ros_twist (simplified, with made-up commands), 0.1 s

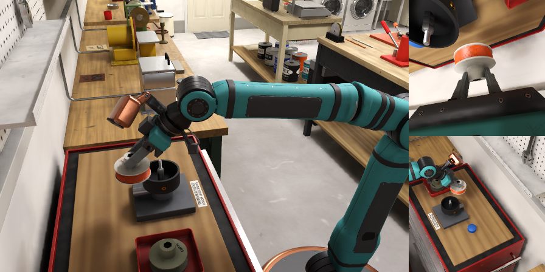R 591 -304 198, 60 -38 -70, 54 84 0, 34. Camera 865 382 687, -50 -70 -51, -81 58 1

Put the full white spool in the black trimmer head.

twist: {linear: {x: -0.201, y: -0.044, z: 0.044}, angular: {x: -0.01, y: 0.01, z: -0.19}}
gripper: {position: 0.000}
